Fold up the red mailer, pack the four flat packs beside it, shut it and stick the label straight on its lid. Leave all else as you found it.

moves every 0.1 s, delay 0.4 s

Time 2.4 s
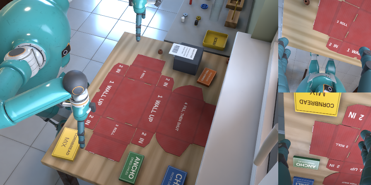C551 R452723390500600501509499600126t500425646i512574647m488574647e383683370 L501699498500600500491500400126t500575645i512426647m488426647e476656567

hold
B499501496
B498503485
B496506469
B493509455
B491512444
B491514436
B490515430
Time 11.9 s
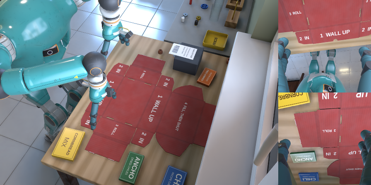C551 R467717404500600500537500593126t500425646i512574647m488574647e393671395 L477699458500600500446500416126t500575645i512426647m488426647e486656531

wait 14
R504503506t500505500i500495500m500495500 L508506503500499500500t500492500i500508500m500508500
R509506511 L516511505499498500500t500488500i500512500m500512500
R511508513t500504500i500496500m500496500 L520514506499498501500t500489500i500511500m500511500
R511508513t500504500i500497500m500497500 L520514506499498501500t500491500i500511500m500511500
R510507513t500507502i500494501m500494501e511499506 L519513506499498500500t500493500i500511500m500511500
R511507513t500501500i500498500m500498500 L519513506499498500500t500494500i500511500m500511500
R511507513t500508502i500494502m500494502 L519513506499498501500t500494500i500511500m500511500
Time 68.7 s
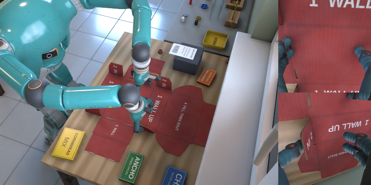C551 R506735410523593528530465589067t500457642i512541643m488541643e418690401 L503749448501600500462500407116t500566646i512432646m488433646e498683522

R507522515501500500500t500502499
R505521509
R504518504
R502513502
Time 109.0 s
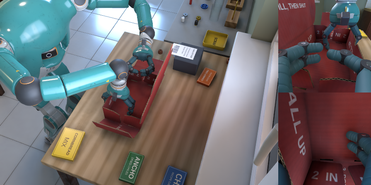C551 R477748430493600503594508468077t500455646i512547645m488551645e413685398 L500731458483513402401499517008t500512630i512489631m488486632e498727588

L504513498500500502500m500496502
L504515498500501500500
L503515498500501500500m500496502
L504515498500501500500m500495502
L504515498500501499500m500494502
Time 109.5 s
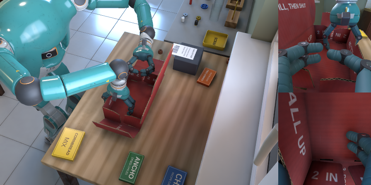C551 R477748430493600503594508468077t500455646i512547645m488551645e413685398 L501731458483513402402499517007t500512630i512489631m488487632e498727588

L505515498500501499500
L505514497500501500500m500493502
L505514497500501501500
L505514498500500501500
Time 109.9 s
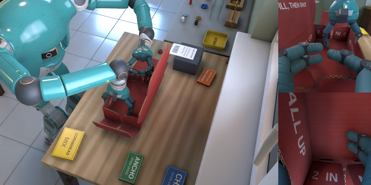C551 R477748430493600503594507468077t500455646i512547645m488551645e413685398 L500733458483513402402504518006t500512630i512489631m488490631e497729588

L505514498500500502500m500492502
hold
hold
hold
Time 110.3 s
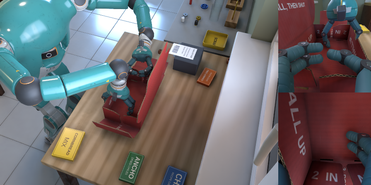C551 R477748430493600503594508468077t500455646i512547645m488551645e413685398 L499733458483513402402510519005t500512630i512489631m488490631e497730588

L505516497t500495500i500505500m500502501
L505517497m500504500
L505518497500501503500t500495500i500505500m500504501
Rt500497500i500501502m500497502 L504518497500501503500t500498498i500502499m500501500
Rt500496500m500497502 L504518497t500491493i500508495m500505497
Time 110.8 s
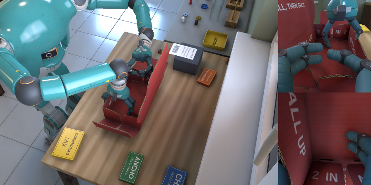C551 R477748430493600503594507468077t500455646i512547645m488551645e413685398 L499733459483513402402510518006t500512630i512489631m488489630e497729589

Ri500502502 L504519497500500502500t500484488i500513491m500509493
Rm500496503 Lt500483487i500514491m500510493
Rm500495503 Lt500485489
Ri500502502m500494503 L504519497499501501500t500486490m500509495
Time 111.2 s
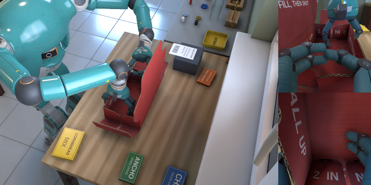C551 R477748430493600503594507468078t500454646i512547645m488551645e413685398 L500734458483513402402508518000t500507629i512494630m488498628e497730588

Ri500502502 Lt500487491i500510494m500508496
Rm500493503 Lt500489492i500509495m500507496
Rm500492503 Lt500491494i500508496m500505497
Ri500503502 Lt500491495i500507497m500504498
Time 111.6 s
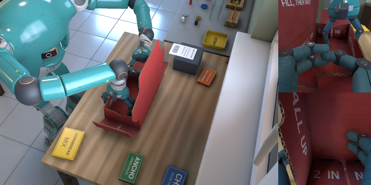C551 R477748430493600503594507468081t500451646i512547646m488551645e413685398 L500734458483514402402507518000t500502626i512499627m488501626e497729588

Rm500491503 Lt500492495
Lt500493496i500505497m500502499
Ri500504501m500490502 L503506498500500500500t500495497i500503498m500501500
L503513497499501500500t500499498i500499499m500497501
Ri500505501m500490502 L503517496497502500500t500505501i500494501m500493502
Ri500506501 L503517498498501500500t500507501i500492501m500490502
Ri500506501m500490502 L503517498499501499500t500507501m500489503
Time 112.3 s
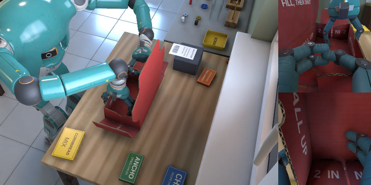C551 R477748430494600503594507468080t500451646i512547647m488551647e413685398 L500734458483514402402507518000t500503628i512499629m488501627e497729588

Ri500506501m500489502 Lt500507502m500488504
Lm500488504
Ri500507500m500488501 Lt500504501m500488504
Rm500487501 Lm500489505
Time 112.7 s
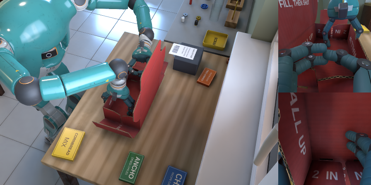C551 R477748430494600503595507468080t500451646i512546647m488550647e413685398 L500734458483513402402508518000t500506628i512494630m488499628e497730588

Rm500486501 Lm500489504
Rt500501499 Lt500501500m500489504
Rm500485501 Lm500489504
Rm500484501 Lm500489504
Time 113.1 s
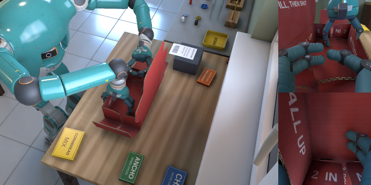C551 R477748430494600502595507468082t500450646i512547647m488551647e413684397 L499734458483514402402509519003t500512630i512490630m488494628e497729588

R494516499t500497500i500511500m500487502 Lt500500501m500489504
R489503502 Lm500490504
R488489502t500497501i500510500 Lt500499500m500490504
R493476501i500502500 Lm500490505
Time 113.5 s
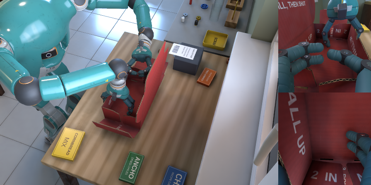C551 R477748430494600502595507468081t500451645i512547647m488551646e413685398 L499734458483514402402509519005t500513630i512490630m488491630e497729588

R499474501i500495500m500506499 Lt500498499
R502488500t500501500i500494500m500510499
Ri500495500m500510499
R502503499m500506499
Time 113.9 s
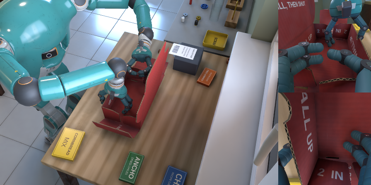C551 R473745431489599504594512469084t500448645i512557647m488541648e412684397 L499734458483514402402510519005t500513630i512490630m488491630e497728588

R502502499
Ri500499500
R503502499500500500500 Lm500492503
R503503498
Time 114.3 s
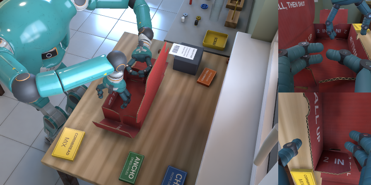C551 R472738431487599504594514468085t500448646i512552647m488548647e412681398 L499734458483514402402510518004t500511629i512490630m488490632e497728588

R503503498 Lm500492502
R503503499
hold
hold
R502486493t500503500i500497500m500497500
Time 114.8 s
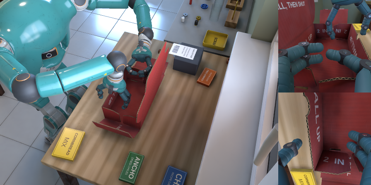C551 R472738431487599504594514468086t500448645i512551647m488551647e412681398 L499734458483514402402510518004t500511629i512490630m488490631e497728588

R502471486500503500500t500511495i500488494m500488493e492484500
R501470475497515497500t500512493i500488493m500488492e486481496
R501478467495528495500t500508493i500487487m500487486e479485491
R501484461495534494500t500507492i500489488m500490489
R502489459496535494500t500509490i500496493m500496493
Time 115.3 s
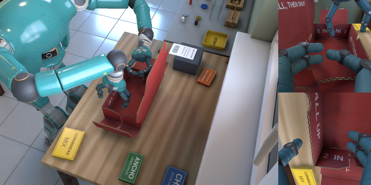C551 R472734430487599504594514468082t500450645i512549646m488549646e412680398 L499734458483514402402510518003t500511629i512490630m488491631e497728588

R503492459496535493500t500507493i500499499m500500499
R503494460497535492500t500506501i500498500m500497500
R502494462499535492500t500494505i500498498m500498499e480494492
R501495463500536492500t500497500i500498498
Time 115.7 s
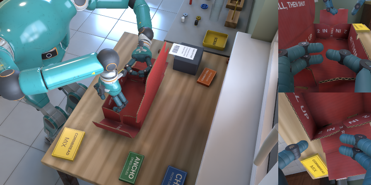C551 R472724415496600501573504432051t500463636i512532632m488531632e404673395 L499734458483514402402510518003t500511629i512490630m488491631e497729588

R501495464500535491500t500501497m500497499
R501497465501535491500t500511494i500494498m500492498
R499499466503535490500t500502498i500498500m500499500
R497501467503531491500t500499499i500501501m500503501
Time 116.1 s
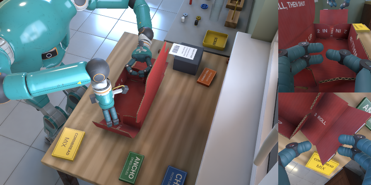C551 R472720398508600497528495404046t500466635i512530631m488530631e395672391 L499734458483514402402510518003t500511629i512490630m488491631e497728588

R495503467502519495500i500503501m500505501e485500495
R495505467501508498500
R495509468
R495516472
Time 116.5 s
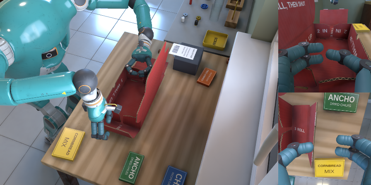C551 R471718384520598493475498403038t500471630i512527630m488526630e387672387 L499734458483514402402510518003t500511629i512490630m488491631e497729588

R498525483
R502532494
R504533501
R505528505 Lt500501501m500491504
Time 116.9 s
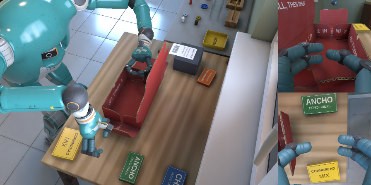C551 R468720370523597491463500407044t500469630i512529631m488530631e382673385 L499734458483514402402510518003t500511629i512490630m488491631e497728588

R507517509
R509506514
R511497519e506493504 Lm500491503
R512492523
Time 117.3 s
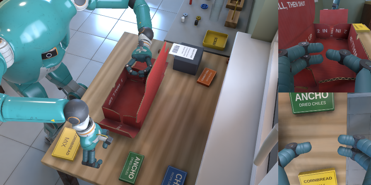C551 R468733368522597491464500407044t500469630i512530631m488530631e381678383 L499734458483514402402510518003t500511629i512490630m488491631e497728588

R513491525
R513492526 Lt500500499
R513493526
R513493525
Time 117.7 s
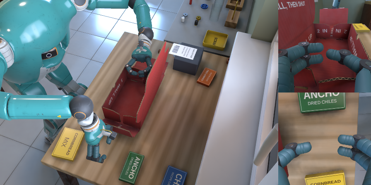C551 R471734375523597491464500407044t500469630i512530631m488530631e383678383 L499734458483514402402510518004t500511630i512490630m488490631e497728588

R514494526
R514494526e513493508
R513495525t500500499e512491509
R513497524
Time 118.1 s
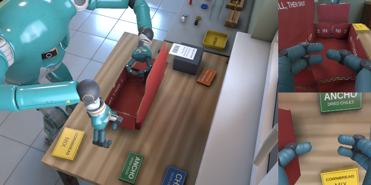C551 R475729387522597491464500407044t500469630i512530631m488530631e387675386 L499734458483514402402510518004t500511629i512490630m488491631e497728588

R513501523
R514504523t500499500
R514508520500500499500t500499501
R513511517499500497500 Lm500491502
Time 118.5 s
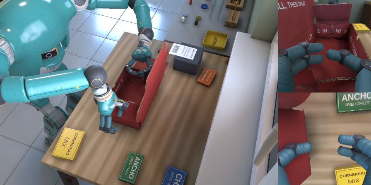C551 R479726398522597491463499407043t500469629i512530631m488530631e393672389 L499734458483514402402510518004t500511629i512490630m488491631e497728588

R513514515499500495500t500499501
R513516512498500494500
R513518508496500492500 Lm500491503
R512520505495500489500e497503497
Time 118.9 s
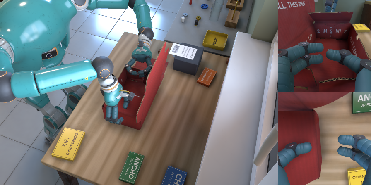C551 R484728408523597490463500407043t500469629i512530631m488530631e398672392 L499734458483514402402510518004t500511629i512490630m488491631e497728588

R510522501495500487500t500498501e493505494 Lt500500501
R508523499494500486500e492506493 Lm500491504
R506523496494500486500t500498502
R505521496495500487500
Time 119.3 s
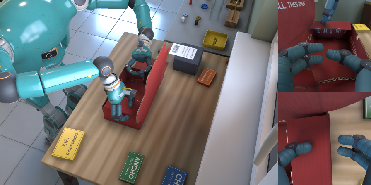C551 R489733413534593486463500407043t500470629i512530631m488530631e400674392 L499734458483514402402510518004t500511629i512490630m488491630e497728588

R504516497497500491500 Lm500491504
R503510497498500495500
Rt500501500
Lt500500499m500491503
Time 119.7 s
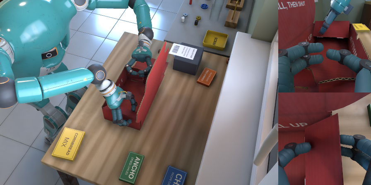C551 R491742412553582479464500407045t500468630i512530631m488530631e397676390 L499734458483514402402510518004t500511630i512490630m488491631e497728588

hold
Rt500502499
Rt500499500i500496500m500496500
R503502499499500501500i500495500m500495500
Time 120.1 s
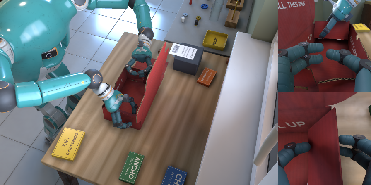C551 R492745412559578477464500407046t500467630i512530631m488530631e396679388 L499734458483514402402510518003t500511630i512490630m488490631e497728588

Ri500495500m500495500
R503503500499500501500i500495500m500495500
Ri500495500m500495500
Rt500501500i500499500m500499500
Rt500509498i500495498m500495498 Lt500500501
R502502499499500500500t500517494i500489495m500489495
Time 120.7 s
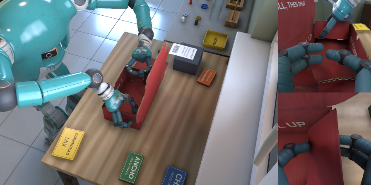C551 R492745412558578476464499407042t500466630i512525631m488525631e396679388 L499734458483514402402510519003t500511629i512490630m488490631e497728588

Rt500522490i500484492m500484492
R502502499499500501500t500515494
R501502499t500513495i500483493m500483493 Lt500501500
R501502499499500501500i500484494m500484494
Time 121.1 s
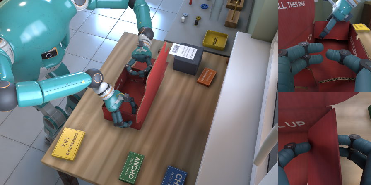C551 R492745412558578476464498407036t500470630i512523630m488523630e397679388 L499734458483514402402510519003t500511630i512490630m488490631e497728588

R501502499498500501500t500512495i500484494m500484494
R501502499t500514493i500484493m500484493 Lm500491502
R502502499498499501500t500516492i500484493m500484493 Lt500500499
R502502499t500516491i500484492m500484492
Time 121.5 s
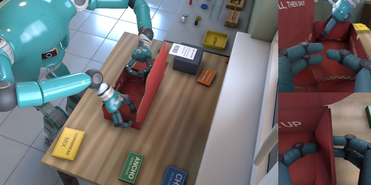C551 R491745410557578474463497407017t500481627i512515628m488515628e397679388 L499734458483514402402510519004t500511630i512490630m488490631e497728588

R501502498498500501500t500517490i500484492m500484492
R501502498498500501500i500484492 Lm500491504
R501502497498500501500t500519489i500484492m500485492 L504519498
Lm500490504
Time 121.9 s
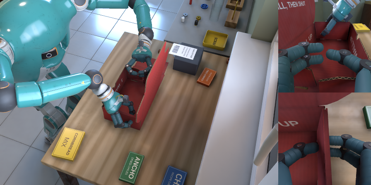C551 R491745409557578473464494407011t500483628i512511629m488510629e396679388 L499734458483514402402510519003t500511629i512490630m488491630e497728588

R502503498 Lt500501501
hold
Lm500490504
hold
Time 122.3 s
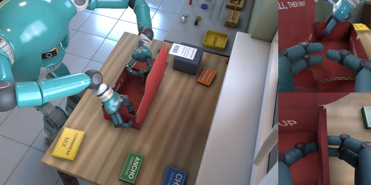C551 R491745409556578472464492407008t500483629i512509630m488507629e396679388 L499734458483514402402510518003t500511629i512490630m488491630e497728588

hold
R502504499498500501500t500515490i500487493m500489493
R503507499497500501500t500512493i500490495m500491495
R503512500497500501500t500509495i500493496m500494497
R502519499t500507496i500494497m500495497
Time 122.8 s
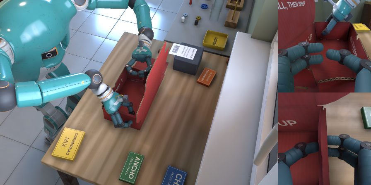C551 R490745409556578472464492407007t500484629i512508630m488507630e396679388 L499734458483514402402510519004t500511630i512490630m488491631e497728588

R502525499t500505498m500496498
R502524499500500502500t500504499i500495498m500497499
R502522500i500496499
R502522499t500502499
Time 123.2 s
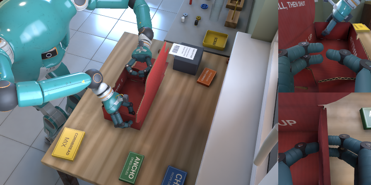C551 R491745409557576469464489407007t500484629i512509630m488507629e397679389 L499734458483514402402510519004t500511630i512490630m488490631e497729588

Ri500496499m500497499
R503519499t500501500 Lm500492503
R503520499m500497499
hold
